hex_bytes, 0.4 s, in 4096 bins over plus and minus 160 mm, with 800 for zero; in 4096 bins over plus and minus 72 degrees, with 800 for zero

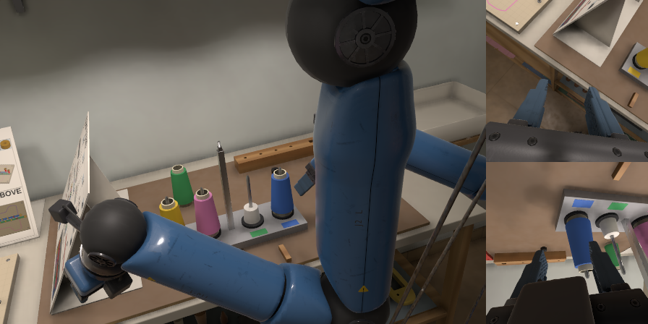R 101 547 816, -39 79 48, -78 0 -63, 60. L -278 482 490, -43 79 45, 72 0 69, 52. Base. Camera 694, -5 51 86, 99 10 0

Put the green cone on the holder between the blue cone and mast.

9EC78C8067FD8007FC5C780080080080080080072E800800800
